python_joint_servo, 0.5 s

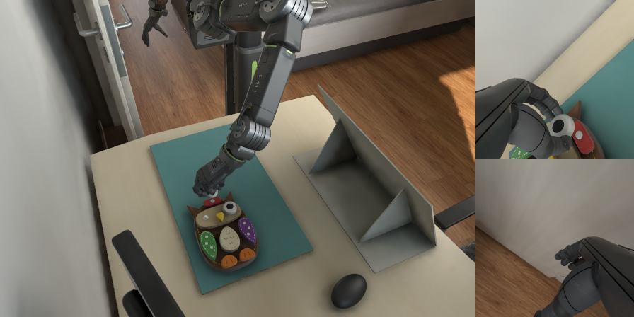R joints 82 128 -132 131 50 -31 19, 160 -427 688, -28 2 -96, 96 -1 -28, 81, tips 13 -10 103, 18 89 104, 3 90 105, -11 90 102, -24 88 86. L joints 35 126 -86 95 -3 31 95, 230 634 845, 0 -1 -100, -100 1 0, 26, tips 13 -20 104, 20 -58 105, 5 -59 104, -8 -35 47, -18 -35 43. Torso joints 614. Base. Camera 371 1176 1571, -25 -63 -74, -93 36 0
right.servo_j([1.426, 2.228, -2.306, 2.278, 0.879, -0.539, 0.329])
right.gripper.move(0.081)
right.move_thumb(0.013, -0.010, 0.103)
right.move_index(0.018, 0.089, 0.104)
right.move_middle(0.003, 0.090, 0.105)
right.move_ring(-0.011, 0.090, 0.102)
right.move_little(-0.024, 0.088, 0.086)
left.servo_j([0.618, 2.197, -1.504, 1.664, -0.055, 0.545, 1.651])
left.gripper.move(0.026)
left.move_thumb(0.013, -0.020, 0.104)
left.move_index(0.020, -0.058, 0.105)
left.move_middle(0.005, -0.059, 0.104)
left.move_ring(-0.008, -0.035, 0.047)
left.move_little(-0.018, -0.035, 0.043)
torso.move(0.614)
base.move(0.000, 0.000, 0.000)

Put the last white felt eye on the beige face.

right.servo_j([1.426, 2.228, -2.305, 2.277, 0.880, -0.539, 0.329])
left.servo_j([0.479, 2.102, -1.390, 1.532, -0.012, 0.452, 1.816])
left.gripper.move(0.011)
left.move_thumb(0.014, -0.031, 0.101)
left.move_index(0.019, -0.053, 0.104)
left.move_middle(0.005, -0.054, 0.104)
left.move_ring(-0.009, -0.034, 0.047)
